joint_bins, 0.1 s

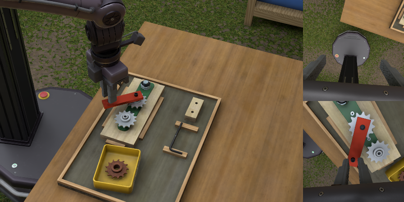R joints 88 80 -115 115 -65 -11 -103, 354 -362 91, 0 0 -100, 72 -69 0, 17. L joints 149 6 -120 127 -37 36 -148, 307 -9 314, 0 0 -100, 0 -100 0, 110. Torso joints 805. Camera 566 -1182 956, -9 68 -72, 99 14 1

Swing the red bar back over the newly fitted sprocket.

127 127 126 127 131 127 128 39 128 128 128 128 128 128 128 255 128
